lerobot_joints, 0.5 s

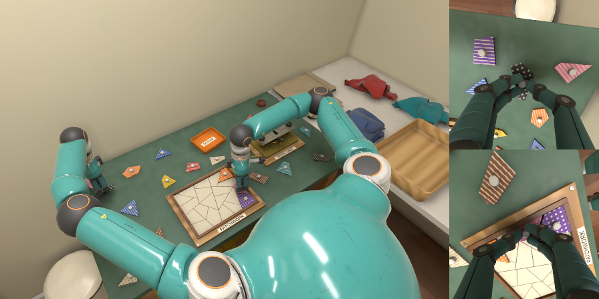R joints 106 54 -75 120 -90 86 114, 401 -74 37, -5 1 -100, -91 41 5, 4, tips 0 -11 145, 12 10 147, -12 12 147. L joints 112 60 -88 51 -76 86 19, 652 344 55, -5 -1 -100, 100 7 -5, 4, tips 0 11 145, 12 -10 146, -12 -9 146. Torso joints 374. Base. Camera -82 312 882, 57 -38 -73, -56 -83 -1
{"right_j1.pos": 106.5, "right_j2.pos": 54.4, "right_j3.pos": -74.9, "right_j4.pos": 120.5, "right_j5.pos": -89.5, "right_j6.pos": 85.6, "right_j7.pos": 114.1, "right_grip.pos": 3, "right_thumb_x.pos": 0.0, "right_thumb_y.pos": -10.8, "right_thumb_z.pos": 144.7, "right_index_x.pos": 11.5, "right_index_y.pos": 9.6, "right_index_z.pos": 146.5, "right_middle_x.pos": -11.5, "right_middle_y.pos": 11.6, "right_middle_z.pos": 147.2, "left_j1.pos": 112.0, "left_j2.pos": 60.0, "left_j3.pos": -88.3, "left_j4.pos": 51.4, "left_j5.pos": -75.8, "left_j6.pos": 85.5, "left_j7.pos": 18.8, "left_grip.pos": 3, "left_thumb_x.pos": 0.0, "left_thumb_y.pos": 11.1, "left_thumb_z.pos": 144.9, "left_index_x.pos": 11.5, "left_index_y.pos": -10.4, "left_index_z.pos": 146.2, "left_middle_x.pos": -11.5, "left_middle_y.pos": -9.4, "left_middle_z.pos": 146.2, "t1.pos": 374.2, "forward.pos": 0.0, "left.pos": 0.0, "turn_left.pos": 0.0}

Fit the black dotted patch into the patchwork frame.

{"right_j1.pos": 106.6, "right_j2.pos": 54.4, "right_j3.pos": -74.8, "right_j4.pos": 120.5, "right_j5.pos": -89.4, "right_j6.pos": 85.7, "right_j7.pos": 114.0, "right_grip.pos": 11, "right_thumb_x.pos": 0.0, "right_thumb_y.pos": -15.8, "right_thumb_z.pos": 145.2, "right_index_x.pos": 11.5, "right_index_y.pos": 14.5, "right_index_z.pos": 146.5, "right_middle_x.pos": -11.5, "right_middle_y.pos": 15.1, "right_middle_z.pos": 147.2, "left_j1.pos": 112.3, "left_j2.pos": 60.0, "left_j3.pos": -88.3, "left_j4.pos": 51.7, "left_j5.pos": -75.8, "left_j6.pos": 85.9, "left_j7.pos": 18.4, "left_grip.pos": 0, "left_thumb_x.pos": 0.0, "left_thumb_y.pos": 8.1, "left_thumb_z.pos": 143.8, "left_index_x.pos": 11.5, "left_index_y.pos": -7.9, "left_index_z.pos": 145.2, "left_middle_x.pos": -11.5, "left_middle_y.pos": -7.3, "left_middle_z.pos": 145.1, "t1.pos": 374.2, "forward.pos": -0.1, "left.pos": 0.0, "turn_left.pos": 0.0}
